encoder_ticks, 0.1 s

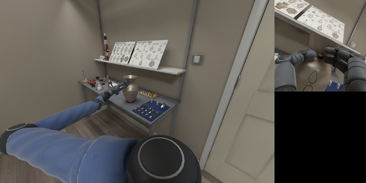R joints 81 -2 99 99 -22 21 -18, 488 -994 970, -42 -86 28, -78 50 37, 21, tips 0 -23 158, 15 20 160, -15 21 160. Torso joints 433. Base. Head -72 22. Camera 84 -94 1285, 28 -88 -38, -95 -31 0
2972,2026,3175,3171,1803,2291,1847,21,0,-23,158,15,20,160,-15,21,160,433,0,0,2048,1227,2302

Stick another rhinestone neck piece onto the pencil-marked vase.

2972,2031,3177,3163,1796,2301,1840,21,0,-23,158,15,20,160,-15,21,160,433,0,0,2048,1228,2302
